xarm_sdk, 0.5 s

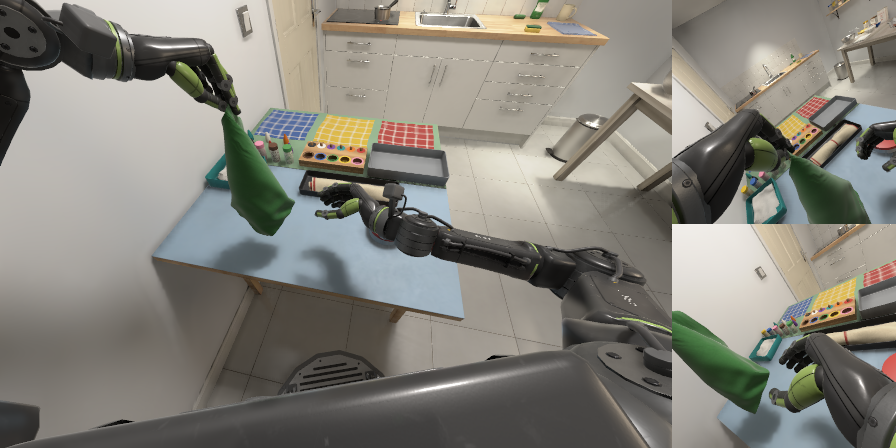R 455 -29 194, 22 92 -32, 97 -24 0, 41, tips 15 19 124, 21 74 125, 4 75 125, -12 75 121, -27 77 109. L 514 115 395, 20 -35 -92, -73 58 -37, 0, tips 13 -46 123, 22 -48 125, 5 -51 127, -12 -47 122, -28 -49 109. Base. Camera 96 -10 580, 60 -9 -79, -14 -99 0
right.set_servo_cartesian([454.9, -29.1, 193.6, -179.8, -71.5, 76.1])
right.set_gripper_position(360)
right.move_thumb(15.1, 18.9, 124.3)
right.move_index(20.7, 74.2, 125.2)
right.move_middle(3.6, 75.0, 124.8)
right.move_ring(-12.5, 74.6, 121.3)
right.move_little(-27.2, 77.1, 109.1)
left.set_servo_cartesian([513.9, 115.3, 395.4, -157.9, -8.1, -131.6])
left.set_gripper_position(0)
left.move_thumb(12.5, -45.5, 123.4)
left.move_index(22.0, -48.5, 125.1)
left.move_middle(5.4, -51.4, 127.3)
left.move_ring(-12.3, -47.3, 121.9)
left.move_little(-27.5, -48.8, 109.1)
base.move(0.0, 0.0, 0.0)

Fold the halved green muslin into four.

right.set_servo_cartesian([454.9, -29.0, 193.1, -179.7, -71.5, 75.9])
right.set_gripper_position(363)
right.move_thumb(15.0, 18.1, 124.4)
right.move_index(20.5, 74.4, 125.8)
right.move_middle(3.5, 74.9, 124.8)
right.move_ring(-12.4, 74.7, 121.3)
right.move_little(-27.2, 77.0, 109.4)
left.set_servo_cartesian([514.7, 111.7, 397.8, -158.6, -5.2, -152.4])
left.move_thumb(20.0, -80.6, 102.7)
left.move_index(18.1, -26.9, 113.8)
left.move_middle(5.4, -36.5, 118.4)
left.move_ring(-12.3, -48.0, 121.9)
left.move_little(-27.5, -48.7, 109.1)
base.move(0.1, 0.0, 0.0)
